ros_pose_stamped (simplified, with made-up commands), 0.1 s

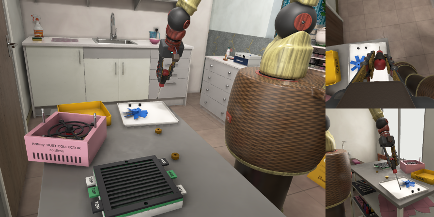R 467 -175 182, 12 -46 -88, -97 -25 0, 30. Camera 510 848 434, -4 -93 -37, -100 2 7
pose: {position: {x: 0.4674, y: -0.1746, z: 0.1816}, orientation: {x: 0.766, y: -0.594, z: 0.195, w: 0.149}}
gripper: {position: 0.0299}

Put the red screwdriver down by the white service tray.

pose: {position: {x: 0.4658, y: -0.1776, z: 0.1640}, orientation: {x: 0.765, y: -0.593, z: 0.198, w: 0.152}}
gripper: {position: 0.0265}
